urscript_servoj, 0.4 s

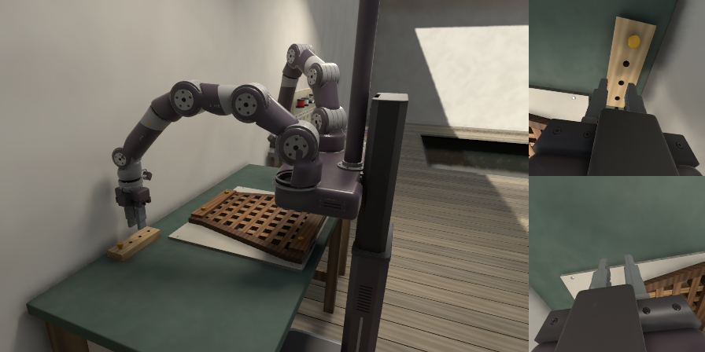R joints 39 17 35 108 0 20 51, 310 -388 130, 0 0 -100, -100 1 0, 25. L joints 11 52 24 61 1 44 77, 551 283 84, 0 -1 -100, 100 -1 0, 29. Torso joints 803. Base. Camera -165 973 566, 36 -87 -33, -92 -38 1
servoj([0.6770, 0.3016, 0.6091, 1.8850, 0.0048, 0.3453, 0.8964]) # right
rq_move(188) # right
servoj([0.1955, 0.9042, 0.4105, 1.0663, 0.0182, 0.7615, 1.3489]) # left
rq_move(177) # left
set_torso([0.803])
set_base([0.000, 0.000, 0.0000])

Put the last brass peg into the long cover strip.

servoj([0.6775, 0.3018, 0.6093, 1.8850, 0.0031, 0.3450, 0.8974]) # right
servoj([0.3059, 1.0374, 0.3266, 0.9215, 0.0065, 0.8529, 1.2471]) # left
